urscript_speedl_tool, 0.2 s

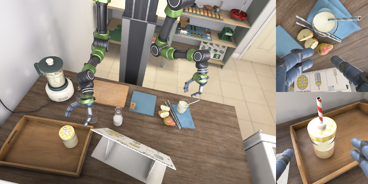R -230 846 458, -39 57 -72, -88 0 47, 101, tips 0 -59 146, 12 59 147, -12 58 147. L 430 791 663, -26 94 -23, 66 0 -75, 30, tips 0 24 145, 12 -23 146, -12 -23 147. Base. Camera 1010, 10 78 62, 99 -12 0

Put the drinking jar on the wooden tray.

halt
